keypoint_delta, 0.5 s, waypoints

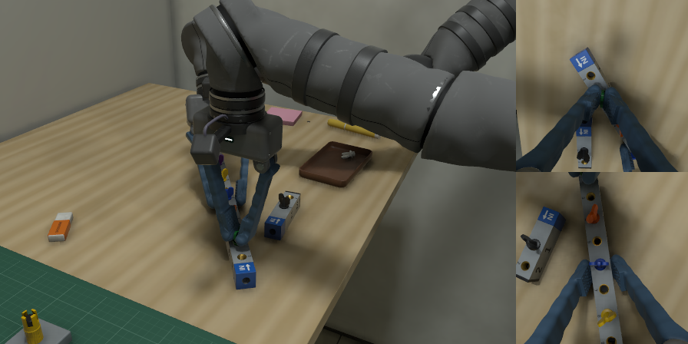R -45 388 665, 10 86 -49, -98 0 -19, 24. L -21 362 537, 0 100 0, -88 0 47, 4. Camera 1207, 1 46 89, 100 -1 0

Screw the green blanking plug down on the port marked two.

R500500500477500495524500504 L500500500525500508475500492
